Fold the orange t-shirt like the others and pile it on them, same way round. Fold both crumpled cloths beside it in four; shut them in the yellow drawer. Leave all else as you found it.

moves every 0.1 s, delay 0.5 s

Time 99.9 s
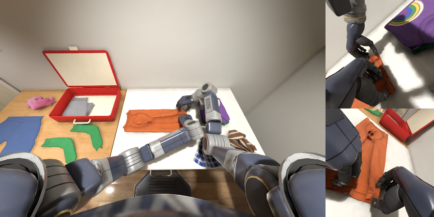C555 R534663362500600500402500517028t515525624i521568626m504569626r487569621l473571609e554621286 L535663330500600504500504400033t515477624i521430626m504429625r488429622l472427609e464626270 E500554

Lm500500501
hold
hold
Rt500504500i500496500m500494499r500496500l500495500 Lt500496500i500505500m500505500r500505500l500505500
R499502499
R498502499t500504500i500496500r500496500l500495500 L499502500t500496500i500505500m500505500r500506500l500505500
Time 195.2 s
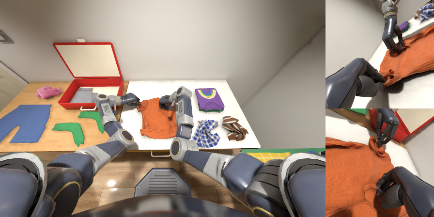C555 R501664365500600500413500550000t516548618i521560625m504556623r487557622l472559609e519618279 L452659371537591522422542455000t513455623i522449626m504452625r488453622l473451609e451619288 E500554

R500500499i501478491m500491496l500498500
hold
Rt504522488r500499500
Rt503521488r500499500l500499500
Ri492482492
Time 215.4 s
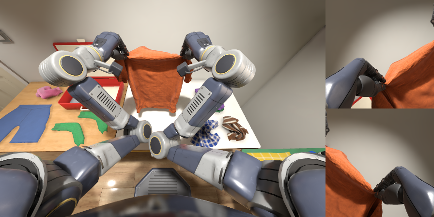C555 R519558356482574565480433572000t514543625i522550626m504552625r488547622l473549609e499600280 L460558356517574565481567428000t514460625i522449626m503449626r488453621l472451610e472607294 E500554

hold
hold
hold
hold
hold
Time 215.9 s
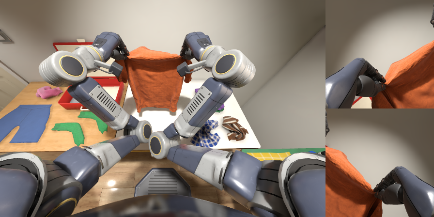C555 R519558356482574565480433572000t514543625i522550626m504552625r488547622l473549609e499600280 L460558356517574565481567428000t514460625i522449626m503449626r488453621l472451610e472607294 E500554

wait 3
B495500500
B484500500
B470501500
B457502500
B448502501
B442501501
B441501500
B443502500
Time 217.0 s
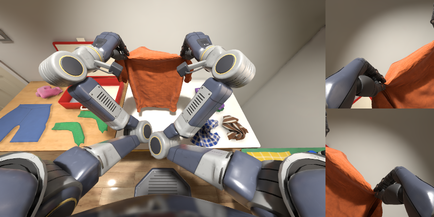C555 R519559355482575564480433572000t514543625i522550626m504552625r488547622l473549609e499600278 L460559355517575564481567428000t514460625i522449626m503449626r488453621l472451610e472607292 E500554

B449502500
B457501500
B469501500
B483500501
hold
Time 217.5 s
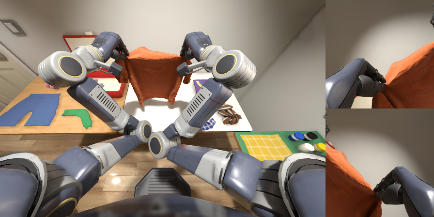C555 R519558355482574565480433571000t514543625i522550626m504552625r488547622l473549609e499600281 L460558355517574565481567429000t514460625i522449626m503449626r488453621l472451610e473607295 E500554

hold
hold
hold
hold
hold
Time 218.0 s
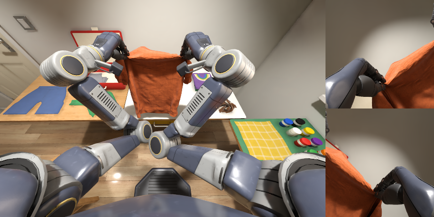C554 R519558356482574565480433571000t514543625i522550626m504552625r488547622l473549609e499600283 L460558356517574565481567429000t514460625i522449626m503449626r488453621l472451610e472607296 E500554

hold
hold
hold
hold
hold
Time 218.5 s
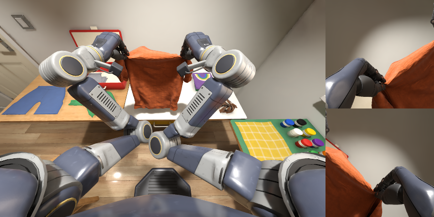C555 R519558355482574565480433572000t514543625i522550626m504552625r488547622l473549609e499600280 L460558355517574565481567428000t514460625i522449626m503449626r488453621l472451610e472607294 E500554

hold
R502509500499500500500 L502509500499500500500
R503519502498500500500 L504519502498500501500
R503523504498501499500 L504522504498500501500
R503522506498501499500 L503521506498500500500
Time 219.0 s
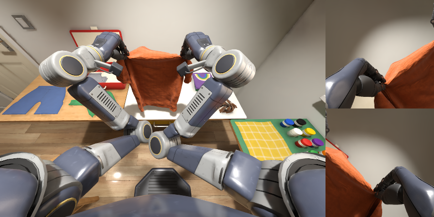C555 R519558356482574565480433572000t514543625i522550626m504552625r488547622l473549609e499600280 L460558356517574565481567428000t514460625i522449626m503449626r488453621l472451610e472607294 E500554

R502520510497500499500 L502521509497500500500
R501519514496501499500 L501520513496499501500
R500518518496501499500e502501501 L500518518496499502500
R500518521496501499500 L500517521496499502500
R500517522496501499500 L500517522496499501500
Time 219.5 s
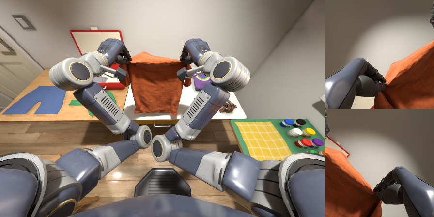C555 R520565357483576563480435573000t514543625i522550626m504552625r488547622l473549609e501605278 L461565357517576563480565427000t514460625i522449626m503449626r488453621l472451610e472612289 E500554

R500517521496501499500 L500517521496499501500
R500517521496501499500 L500516520496499501500
R499516520496501499500 L501515520496499501500
R500515520496501499500 L501515521496499501500e502495505
R500515520496501499500t506538479 L500516521496499501500e503494505
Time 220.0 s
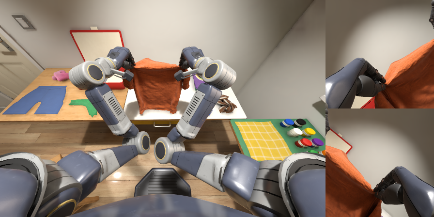C555 R520576366485581557480441578000t514543625i522550626m504552625r488547622l473549609e504608277 L461576365515581557480559422000t514460625i522449626m503449626r488453621l472451610e470616286 E500554

R501515520496502499500 L501515520496499501500e501495506
R501515521496502499500 L500515520496498501500
R500516521496501499500 L500515520496498501500
R500516520496501499500e502492510 L500516521496499501500
R500516520496501499500 L501516520496499501500
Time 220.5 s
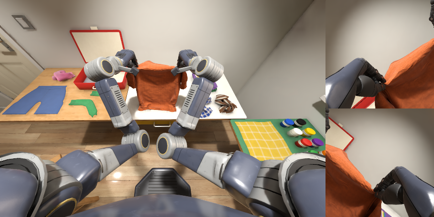C555 R520586377488585551480448583000t514543625i522550626m504552626r488547622l473549609e506607281 L461586377512585550480552417000t514460625i522449626m503449626r488453621l472451610e470615287 E500554

R500517520496502499500 L501517520496498501500
R501517520496502499500 L500517520496498501500
R500517520496501499500 L500517520496499501500
R500518520496502499500 L500517520496499501500
R500516518496502499500 L500516518496498501500
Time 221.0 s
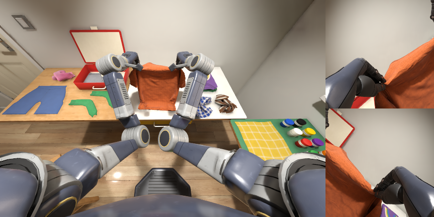C555 R520595389490590543481456588000t514544624i522550626m504552626r488547622l473549609e507604286 L461595389510590543481544412000t514460625i522449626m503449626r488453621l472451610e469612291 E500554

R500510510 L501510510
hold
L500499498
hold
hold
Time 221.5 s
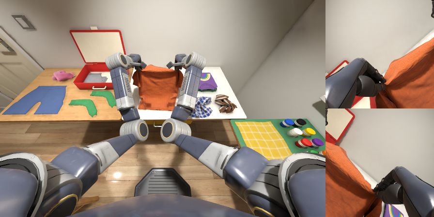C555 R520605401493593536483464592000t514544624i522551626m504552626r488547622l473549609e510600292 L461605401507593535483536408000t514460625i522449626m503449626r488453621l472451610e468607296 E500554

hold
hold
L500499498
R501499497 L500499497 B501500500
R501499496 L500499496 B503500500
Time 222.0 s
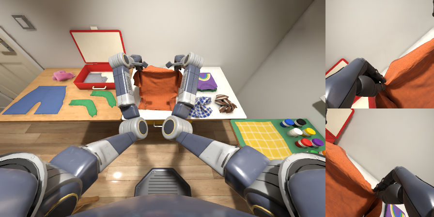C555 R520608403494594534484466593000t514544624i522551626m504552626r488547622l473549609e511599294 L461608404506594534484534407000t514460625i522449626m503449626r488453621l472451610e467606297 E500554

R500499495 L500499495 B504500500
R500500495 L500499495 B505500500
R500500493 L500499494 B505500500
R501499492 L501499492 B506500500
R501499491 L501499490 B508500500
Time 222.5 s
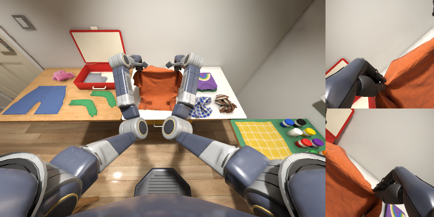C555 R520608403494594534484466592000t514544624i522551626m504552626r488547622l473549609e511599293 L461608403506594534484534407000t514460625i522449626m503449626r488453621l472451610e467607297 E500554

R500499490 L500499490 B509500500
R500500490e495501495 L500500490 B509500500
R501500489e496502495 L500500489 B510500500
R501499487 L500498487 B512500500
R500499487 L500498487 B512500500
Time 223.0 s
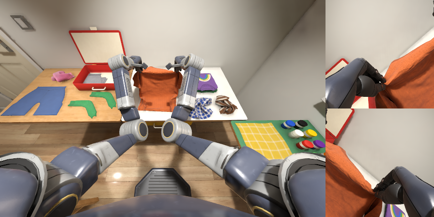C555 R520608400494594534484466593000t514544624i522551626m504552626r488547622l473549609e511601291 L461608400506594534484534407000t514460625i522449626m503449626r488453621l472451610e468608295 E500554

R500499487 L501500487 B513500500
R500499485 L501500485 B513501500
R501499484 L500499484 B514501500
R500500484 L500499484e503505493 B515500500
R500500484 L500499484e504504492 B515500500
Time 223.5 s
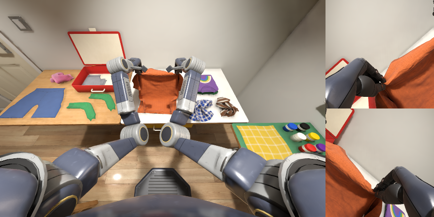C555 R520608395494594534484465592000t514544624i522551626m504552626r488547622l473549609e509603288 L461608395506594534484535408000t514460625i522449626m503449626r488453621l472451610e468611292 E500554

R502500484499500500500 L501500484 B515500500
R501499483 L501499483 B516500500
R500499482 L500499482 B517500500
R500500482 L500499483 B517500500
R501499483 L500500483 B517500500
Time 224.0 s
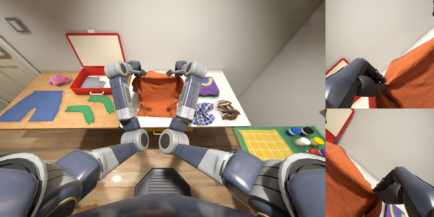C555 R520608388494594534484465592000t514544624i522551626m504552626r488547622l473549609e508607283 L461608388506594534484535408000t514460625i522449626m503449626r488453621l472451610e469615287 E500554

R501499482e498505490 L500499482 B517500500
R501499482e498505489 L500499481 B517501500
R500500482e499506489 L500499482 B517501500
R500500482 L500500482 B516500500
R500499483 L500500482 B516500500
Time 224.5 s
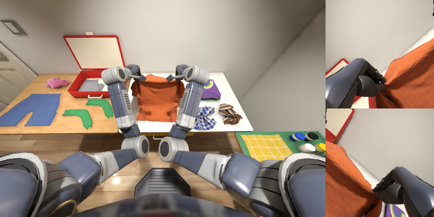C555 R520608379494594534484466593000t514544624i522551626m504552626r488547622l473549609e508611277 L461608379506594534484535408000t514460625i522449626m503449626r488453621l472451610e469619282 E500554

R501499482 L501499483 B517500500
R501499483 L501499483 B517500500
R500500484 L500500484 B516500500
R501500484 L500500484 B515500500
R500499483 L500499484 B515500500
